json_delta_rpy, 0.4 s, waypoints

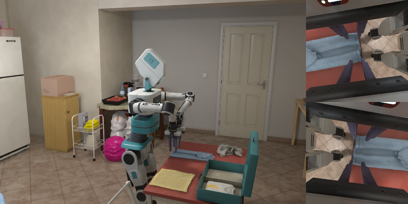R 306 -68 55, 0 7 -100, 100 -1 0, 34. L 307 38 55, 0 -7 -100, -100 1 0, 34. Base. Camera 860 -2086 895, -33 92 -21, 94 34 0

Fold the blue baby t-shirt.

{"right": {"position": {"x": 1.5, "y": 0.8, "z": -35.9}, "rotation": {"roll": -0.5, "pitch": 0.1, "yaw": 0.0}}, "left": {"position": {"x": 1.9, "y": -1.2, "z": -36.5}, "rotation": {"roll": 0.0, "pitch": -0.3, "yaw": 0.0}}, "base": {"forward": -0.1, "left": 0.0, "turn_left": 0.0}}
